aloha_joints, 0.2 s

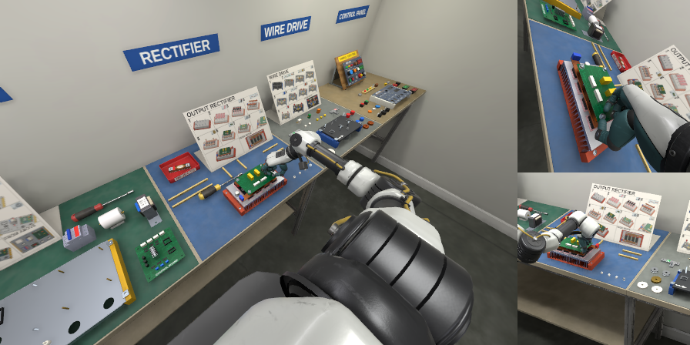R joints 1 57 90 89 -62 -52, 425 -447 82, 6 6 -100, 72 69 9, 7, tips 17 31 107, 18 63 108, 6 43 74, -10 40 66, -21 39 59. Torso joints 447. Base. Head -40 48. Camera 52 -57 699, 51 -43 -74, -64 -77 0
[0.022, 0.999, 1.573, 1.547, -1.087, -0.901, 0.07, 0.017, 0.031, 0.107, 0.018, 0.063, 0.108, 0.006, 0.043, 0.074, -0.010, 0.040, 0.066, -0.021, 0.039, 0.059, 0.447, 0.000, 0.000, 0.000, -0.696, 0.835]

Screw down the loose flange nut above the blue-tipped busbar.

[0.021, 1.001, 1.574, 1.546, -1.085, -0.898, 0.00, 0.018, 0.036, 0.107, 0.019, 0.058, 0.108, 0.006, 0.044, 0.073, -0.010, 0.040, 0.066, -0.021, 0.039, 0.059, 0.447, 0.000, 0.000, 0.000, -0.697, 0.835]
